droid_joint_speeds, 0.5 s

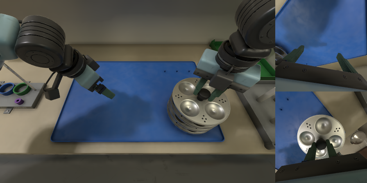R joints 125 50 -83 129 101 -97 -69, 384 -195 149, 0 0 -100, -52 -86 0, 32. L joints 147 43 -118 127 89 -56 39, 445 130 110, 24 -24 -94, 70 71 0, 110. Torso joints 391. Base. Head 0 56. Camera 191 0 442, 56 0 -83, 0 -100 0

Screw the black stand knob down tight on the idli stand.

[0.10, -0.01, -0.11, 0.00, 0.02, 0.06, 2.04, 0.82, 0.00, 0.00, 0.00, 0.00, 0.00, 0.00, 0.00, 0.00, 0.000, 0.000, 0.000, 0.000, 0.00, 0.00]
